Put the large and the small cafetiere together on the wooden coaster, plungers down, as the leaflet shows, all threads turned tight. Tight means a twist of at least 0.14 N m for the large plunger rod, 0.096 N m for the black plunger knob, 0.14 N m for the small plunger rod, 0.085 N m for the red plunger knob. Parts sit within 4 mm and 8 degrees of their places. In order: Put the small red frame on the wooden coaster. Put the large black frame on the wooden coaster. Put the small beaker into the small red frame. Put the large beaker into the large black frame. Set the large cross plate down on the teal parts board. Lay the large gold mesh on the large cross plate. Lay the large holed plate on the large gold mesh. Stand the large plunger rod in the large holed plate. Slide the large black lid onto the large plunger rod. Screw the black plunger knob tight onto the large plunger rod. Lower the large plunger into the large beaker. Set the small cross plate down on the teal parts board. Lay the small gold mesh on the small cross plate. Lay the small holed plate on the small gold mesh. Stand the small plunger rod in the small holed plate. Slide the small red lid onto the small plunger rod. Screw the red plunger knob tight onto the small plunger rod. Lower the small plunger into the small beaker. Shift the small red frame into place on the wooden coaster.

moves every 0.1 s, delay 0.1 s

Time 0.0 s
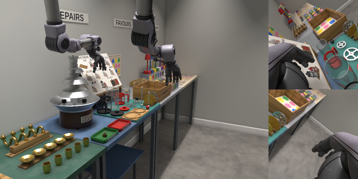C513 R554563585500600500545500589096t515488623i526605624m505606625r484606622l460602603e507495494 L440551622500600500455500411096t515512623i526395624m505394625r484394622l460398603e405503524

hold
R500497500 L500497500
R500491500e500491500 L500490500e500491500
R500484500e500482500 L500484500e500482500
R500482501e501479501 L500482501e500479500
R500488500e500486500 L500488500e500486500
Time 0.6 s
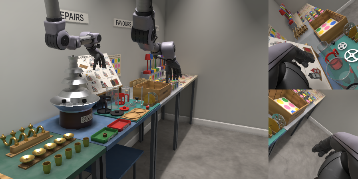C513 R554558585500600500545500589096t515488623i526605624m505606625r484606622l460602603e507491494 L440546622500600500455500411096t515512623i526395624m505394625r484394622l460398603e405500524

R500495499e500494500
hold
hold
hold
hold
B500494500
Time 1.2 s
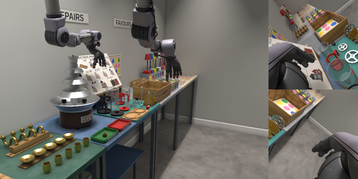C513 R554556585500600500545500589096t515488623i526605624m505606625r484606622l460602603e508488494 L440544622500600500455500411096t515512623i526395624m505394625r484394622l460398603e405496524

B500480500
L502500499 B500464500
B500454500
B500455500
B500465500
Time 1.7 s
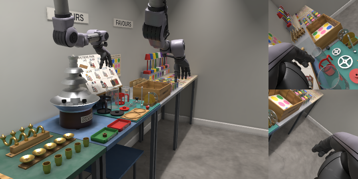C513 R569556578500600500545500589096t515488623i526605624m505606625r484606622l460602603e519488488 L454543615500600500455500411096t515512623i526395624m505394625r484394622l460398603e417496518

B500482500
hold
hold
hold
hold
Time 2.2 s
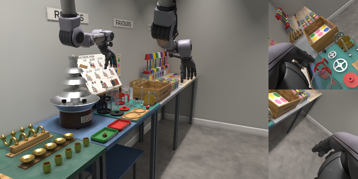C513 R575556575500600500545500589096t515488623i526605624m505606625r484606622l460602603e528488484 L460543612500600500455500411096t515512623i526395624m505394625r484394622l460398603e425496514

hold
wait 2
Rr501487501l501497502
Rr503461494l505476506
Rr505439468l512445493
Rr504448450l512440464
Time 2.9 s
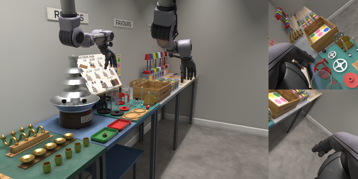C513 R575556575500600500545500589096t515488623i526605624m505606625r486579620l463587609e528488484 L460543612500600500455500411096t515512623i526395624m505394625r484394622l460398603e425496514

Rr501474452l507462452
Rl502488466
Rl500500487
Rt500501500i500499500m500499500r500500497l500501495 L500500499
R509503486499509502500t500502501 L503501485500502496500
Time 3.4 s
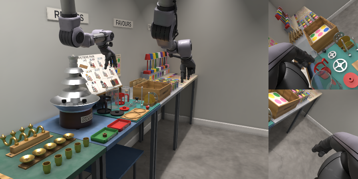C513 R575556575500600500545500589096t515488623i526605624m505606625r489540567l473536562e528488484 L460543612500600500455500411096t515512623i526395624m505394625r484394622l460398603e425496514

R522507467497521506500t500510503i500495502m500494501r500500498l500500497 L508502464499506491500
R530511453496528507500t500503501i500497501m500496500r500501500l500500499 L510502449498508488500
R531509453496530506500t500502501m500500499r500500501 L511498448498508487500
R530507453497531505500t500500499i500498500m500499500r500500501 L510495449498508487500
R530507453497531504500t500503501 L510494449497508488500i500501500m500501500r500501500
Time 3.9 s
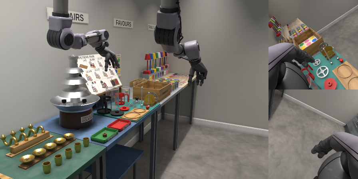C513 R587560555489599498578510562094t515493625i525601626m505603625r489540566l473537559e530492475 L464543591517598497446507416096t515512623i526395624m505394625r484394622l460398603e417498498

R529507451498531502500t500499500i500501500m500499500 L510493448496508488500
R528506452498530501500t500502500i500498500m500497500 L510493450496509488500
R527507450498531501500t500501500i500496500m500496500 L509493449496509488500
R527506452499531500500t500503500i500496500m500495500 L510493450496508489500t500499500l500501500
R526507451499531499500t500503500i500497500m500495500 L509494449495507489500
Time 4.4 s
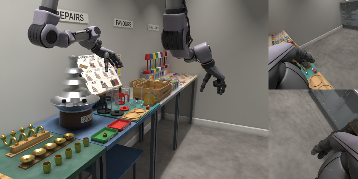C513 R601564528485599503598515509087t515495625i525597626m505599625r489540566l473537559e536496461 L470539563536592487436514425096t515512623i526396624m505395625r484395622l460398603e406495479

R525507450499531499500i500497500m500495500 L509495449494507489500
R524507449499532498500t500503500m500495500 L508494448494507489500l500501501
R524506450499532497500t500503500i500497500m500495500 L507494449494507489500t500498501i500502501m500503500r500503500l501503502
R523506449499532496500i500497500m500496500 L506493448493506489500t500500501i500500501m500501500r500501500l500502501
R522505450499532496500t500503500m500496500 L506492449493504489500l500499500
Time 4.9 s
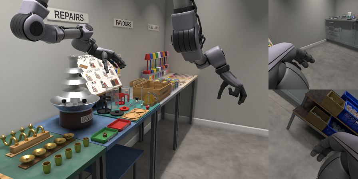C513 R614567501492599509587512452076t515500625i525593626m505591625r489540566l473537559e543497449 L474535534551582472430520431096t515511623i526396625m505396625r484396622l461401605e399489461

R521504450499531495500i500497500m500496500 L506490450493503488500
R521503449499532494500t500503500i500497500 L505488450494503488500l500499500
R519501449498532493500t499505500m500496500 L503491464495502492500l500499500
R518499451498531492500t499502500i500497500 L501496486
R512498466498522494500t500502500i500497500 L500499498
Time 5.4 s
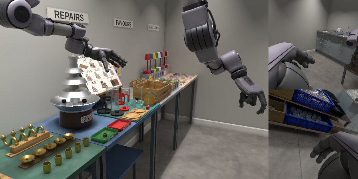C513 R625569473508599507546503411067t515505625i524589626m505586625r489540566l473537559e552495439 L476530511562569462431525432096t515511623i526397625m505396625r484396622l461399604e396479445

R505499485499509497500t500502500
Ri500497500
hold
Rt500502500 L500500501500500499500
hold
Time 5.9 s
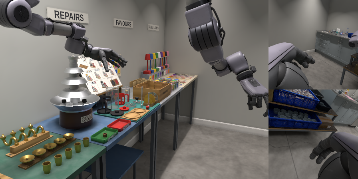C513 R628568466513599505533500406062t515507625i524585626m505584625r489540566l473537559e555494436 L476530511562568462431525432096t515511623i526397625m505396625r484396622l460399604e395478445

Rt500504500i500498500m500496500r500500499 L500500500 B500500501
Rt500499500i500500499m500500499r500500499 B501499504
Rt500500499m500499500 B502498510
Ri500501500m500502500r500500501 B504496518
Rr500500501 B506495526
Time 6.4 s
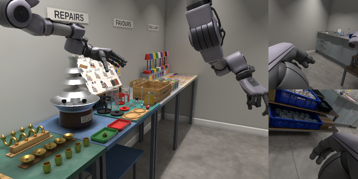C513 R628568470513599505535500406060t515509625i524584625m505583625r489540565l473537559e556494438 L476530511563568463433525431096t515511623i526397625m505396625r484396622l460399604e395478445

B507494532
B508493537
B509491543
B511490549
B513489556
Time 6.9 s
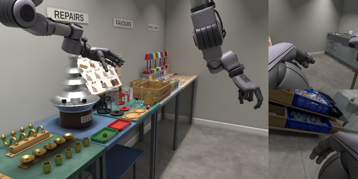C513 R630568493512599507548500412060t515509624i524584626m505584625r489540566l473537559e562494451 L474530514568568472443525422096t515511623i526397625m505396625r484396622l460399604e402478437

B514488561
B514487565
B515486569
B516486572
B518485576
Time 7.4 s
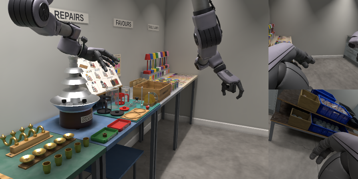C513 R626568535510599510567500426060t515509624i524584626m505584625r489540566l473537559e571494476 L470530517573568489463525411096t515511623i526397625m505396625r484396622l460399604e418478426

B519485580
B519484581
B519484584
B519484584
B519484584
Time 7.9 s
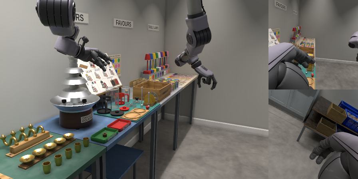C513 R607568584507599512587500450060t515509624i524584626m505584625r489540566l473537559e572494511 L463529520573568512492525404096t515511623i526397625m505396625r484396622l460399604e441478417

B519484586
B519484584
B519484584
B519484581
B518485578
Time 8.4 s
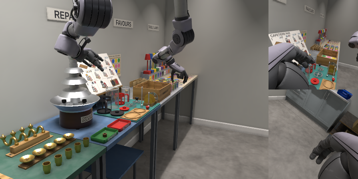C513 R572568627503599514598500480060t515509624i524584626m505584625r489540566l473537559e562494546 L456529520565568534523525406096t515511623i526397625m505396625r484396622l460399604e468478416

B517486575
B516486574
B515486570
B515487565
B514488560
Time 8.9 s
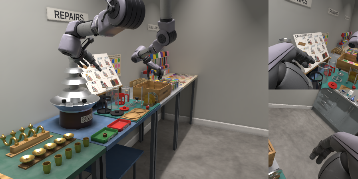C513 R533568653499599514600500508060t515509624i524584626m505584625r489540566l473537559e544494573 L450530518553568551548525416096t515511623i526397625m505396625r484396622l460399604e490478422

B512489554
B511490549
B509492543
B508493538
B507494531
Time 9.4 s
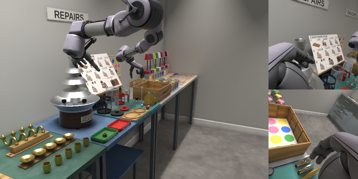C513 R502568664496599514596500526060t515509624i524584626m505584625r489540566l473537559e528494589 L446529517543568560563525426096t515511623i526397625m505396625r484396622l460399604e505478430

B506495525
R500500500 B504496518
B502497511
hold
hold
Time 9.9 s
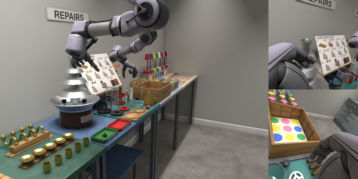C513 R490568667495599513594500533060t515509624i524584626m505584625r489540566l473537559e520494594 L445530516538568563568525431096t515511623i526397625m505396625r484396622l460399604e510478434

hold
hold
hold
R500502500 L500502500
R500508500e500508500 L500508500e500508500
R500516500e500517500 L500516500e500517500
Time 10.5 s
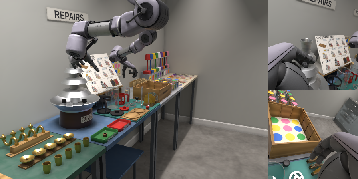C513 R490569667495599513594500533060t515509624i524584626m505584625r489540566l473537559e520494594 L445530516538568563568525431096t515511623i526397625m505396625r484396622l460399604e510478434

R500523499e499522500 L500523500e500522500
R500525500e497521500 L500525500e499522500
R500524500e498521500 L500524500e499521500
R499521500e500520500 L500520500e500520500
R500519500e500520500 L500519500e500520500
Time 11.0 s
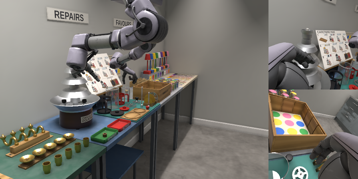C513 R490582667495599513594500533060t515509624i524584626m505584625r489540566l473537559e519504594 L445543516538568563568525431096t515511623i526397625m505396625r484396622l460399604e510489434

R500519500e500520500 L500520500e500520500
R500516500e503520500 L500516500e501519499
R500509500e504515500 L500508500e502513499
hold
hold
